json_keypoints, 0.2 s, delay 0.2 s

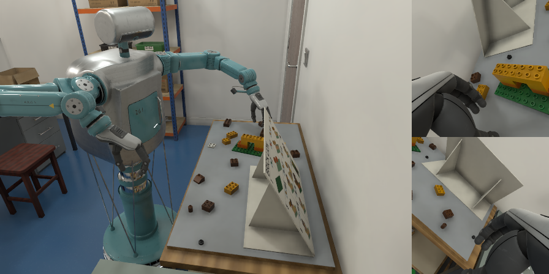R 373 -370 226, 0 0 -100, 97 26 0, 43, tips 15 18 125, 21 76 125, 4 76 125. L 558 312 108, 1 0 -100, -88 47 -1, 43, tips 15 -18 124, 21 -76 125, 4 -76 125. Base. Camera 855 -857 659, -40 79 -47, 90 43 -4
{"right": {"points": [373.0, -369.8, 345.7, 342.3, -378.5, 225.8, 403.7, -362.2, 225.7], "thumb": [15.2, 17.6, 124.6], "index": [21.0, 75.7, 125.1], "middle": [4.2, 76.4, 124.8]}, "left": {"points": [556.5, 311.5, 228.3, 529.9, 326.2, 108.0, 585.2, 297.1, 108.5], "thumb": [15.4, -18.4, 124.2], "index": [21.4, -75.8, 125.2], "middle": [3.7, -75.9, 125.4]}, "base": [0.0, 0.0, 0.000]}

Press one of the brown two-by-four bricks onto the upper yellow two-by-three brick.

{"right": {"index": [21.0, 75.9, 125.1], "middle": [4.2, 76.6, 124.9]}, "left": {"points": [569.1, 352.4, 220.4, 537.5, 353.8, 100.5, 600.3, 351.1, 100.3], "thumb": [15.5, -18.1, 124.3], "index": [21.4, -75.9, 125.1], "middle": [3.8, -76.0, 125.3]}, "base": [0.1, -0.2, 0.000]}
